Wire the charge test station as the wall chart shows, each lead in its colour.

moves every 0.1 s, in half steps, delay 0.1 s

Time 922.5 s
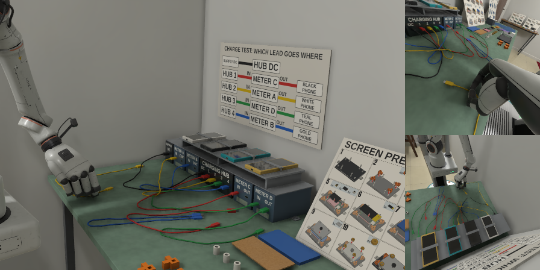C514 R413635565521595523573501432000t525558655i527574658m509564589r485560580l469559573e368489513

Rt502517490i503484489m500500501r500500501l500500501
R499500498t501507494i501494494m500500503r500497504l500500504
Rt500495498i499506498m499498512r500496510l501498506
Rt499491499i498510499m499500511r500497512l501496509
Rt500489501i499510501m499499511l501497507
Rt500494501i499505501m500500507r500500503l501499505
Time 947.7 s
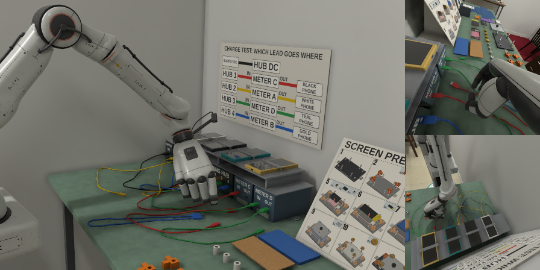C514 R512627541527594520523514404002t525549655i525584657m509562605r486557593l470555584e412503512

hold
R498498501
R504500499
R522504504500502500500
R540512510500506500500
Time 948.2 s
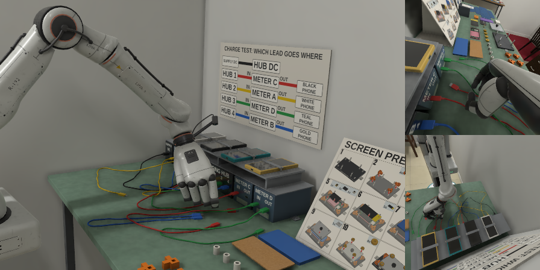C514 R513628540527594520522514403002t525549655i525584657m509561605r486557593l470555584e414504513

R541520511498506501500
R531526508500504500500
R518524503
R504520499
R498510499
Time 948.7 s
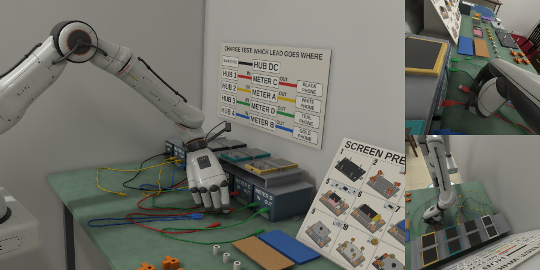C514 R522634543527594518518514403002t524549655i525584657m509561605r486557593l470555584e421512516

R498502499
hold
Rt500500499
hold
hold
R498500501i500499500
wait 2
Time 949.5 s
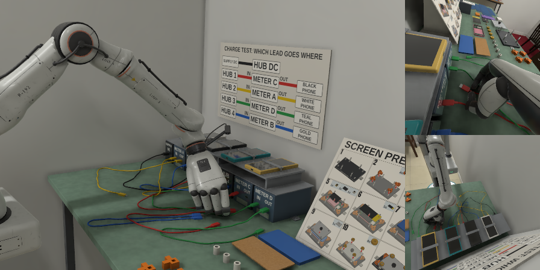C514 R521635543528594519518514403002t524549654i525584657m509561605r486557593l470555584e421512516

Rt499500501
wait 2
Rt500505500i501495500
hold
Rt500505500i500495500
Rt500504500i500495500
R498498499t500504500i500495500
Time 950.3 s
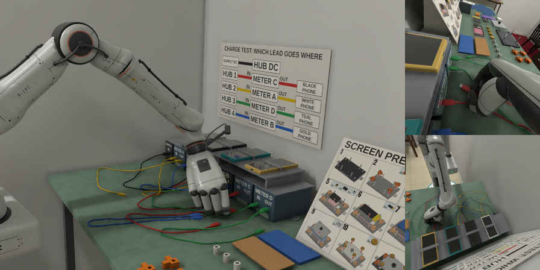C514 R521635543528594519518514403000t524555655i526578657m509561605r486557593l470555584e421512516

Rt500504500i501495500
R496494499t500504499i501495499
R493484498t500505499i501495498
R491472498t500505499
R491466496t500505499
